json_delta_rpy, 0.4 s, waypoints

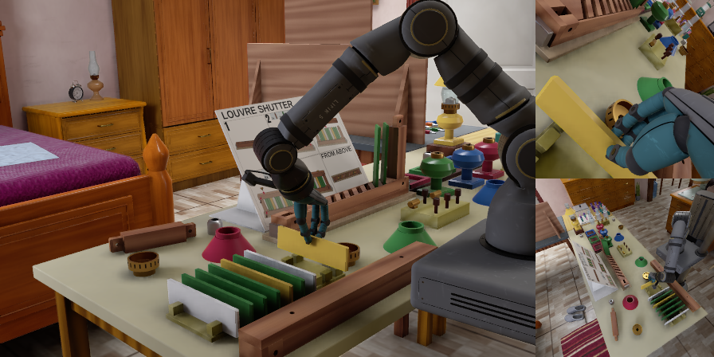R 413 131 75, 0 0 -100, -7 -100 0, 3, tips 13 31 104, 20 47 105, 5 47 105. Base. Camera -262 1008 479, 64 -72 -25, -75 -66 -3

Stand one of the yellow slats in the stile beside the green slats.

{"arm": {"position": {"x": 15.6, "y": -52.9, "z": 49.7}, "rotation": {"roll": -4.9, "pitch": -10.7, "yaw": -4.1}, "grip": 0.00, "thumb": {"thumb_x": 1.1, "thumb_y": 8.6, "thumb_z": -2.8}, "index": {"index_x": -0.6, "index_y": -3.6, "index_z": -1.5}, "middle": {"middle_x": 0.1, "middle_y": -3.7, "middle_z": -1.8}}, "base": {"forward": -0.1, "left": 0.0, "turn_left": 0.0}}
